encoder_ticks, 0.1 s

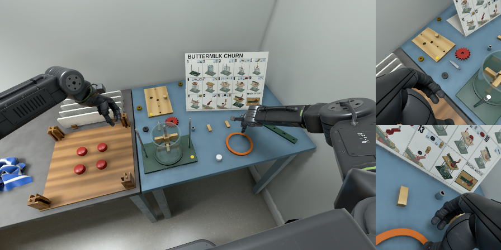R joints 66 48 -112 66 45 -36 88, 562 -407 52, -7 5 -100, 84 -53 -9, 26, tips 13 20 105, 20 59 106, 6 59 105, -8 34 55, -18 33 50. L joints 78 35 -87 75 88 -65 31, 582 132 253, -44 -17 -88, -88 25 39, 32, tips 13 -16 104, 20 -62 105, 5 -61 106, -8 -34 55, -18 -32 50. Torso joints 854. Base. Camera 128 -20 738, 60 -15 -79, -25 -97 0
2804,2597,773,2796,2558,1639,3051,26,13,20,105,20,59,106,6,59,105,-8,34,55,-18,33,50,2938,2447,1056,2901,3053,1311,2396,32,13,-16,104,20,-62,105,5,-61,106,-8,-34,55,-18,-32,50,854,0,0,2048

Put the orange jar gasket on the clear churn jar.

2798,2591,774,2787,2556,1644,3053,26,13,20,105,20,59,105,5,59,106,-9,34,55,-18,33,50,2938,2448,1056,2901,3053,1311,2396,32,13,-17,104,20,-62,105,5,-62,105,-8,-34,54,-18,-32,50,854,0,0,2048
